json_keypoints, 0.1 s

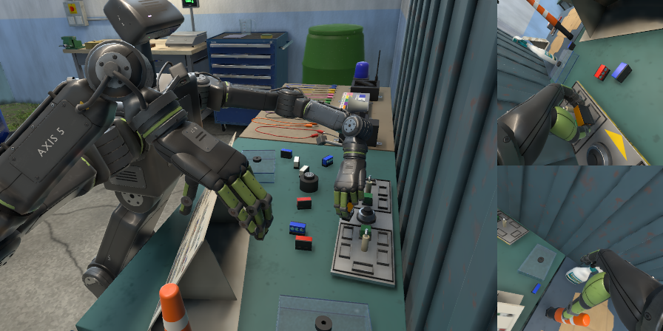R 381 -382 376, 0 0 -100, 100 0 0, 96, tips 15 -12 123, 21 106 124, 4 106 125, -13 107 122, -28 104 102. L 540 83 87, 19 -4 -98, 23 97 0, 39, tips 15 -20 124, 24 -74 125, 6 -74 125, -10 -43 56, -22 -42 51. Base. Camera 547 -734 660, -29 83 -48, 95 31 -5
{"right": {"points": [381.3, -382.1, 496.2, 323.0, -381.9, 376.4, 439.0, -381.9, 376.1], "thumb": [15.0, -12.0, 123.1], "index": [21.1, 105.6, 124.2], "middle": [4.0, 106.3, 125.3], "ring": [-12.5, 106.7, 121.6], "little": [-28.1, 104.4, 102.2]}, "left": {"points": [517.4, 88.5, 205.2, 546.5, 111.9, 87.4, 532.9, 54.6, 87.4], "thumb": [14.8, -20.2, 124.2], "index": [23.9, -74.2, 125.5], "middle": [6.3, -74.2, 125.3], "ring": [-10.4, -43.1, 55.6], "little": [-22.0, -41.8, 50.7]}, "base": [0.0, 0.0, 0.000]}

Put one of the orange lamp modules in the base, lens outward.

{"right": {"points": [381.9, -382.7, 495.8, 323.5, -382.5, 376.0, 439.5, -382.4, 375.6]}, "left": {"points": [556.7, 75.6, 215.1, 582.5, 93.9, 97.2, 576.2, 50.1, 97.3], "thumb": [16.2, -41.9, 119.3], "index": [22.8, -62.9, 123.4], "middle": [5.5, -62.8, 122.2], "ring": [-10.6, -43.4, 55.4], "little": [-21.6, -41.7, 50.7]}}
